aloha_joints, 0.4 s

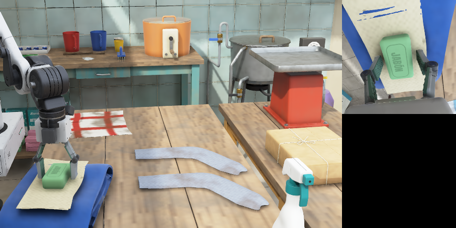R joints 57 26 133 0 90 44, 360 -501 91, -1 0 -100, 98 -19 -1, 73. Torso joints 263. Base. Camera 512 -1582 625, 13 93 -33, 99 -14 0
[0.987, 0.456, 2.314, -0.005, 1.574, 0.773, 0.58, 0.263, 0.000, 0.000, 0.000]

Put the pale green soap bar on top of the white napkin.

[0.987, 0.432, 2.279, -0.005, 1.574, 0.773, 0.63, 0.263, 0.000, 0.000, 0.000]
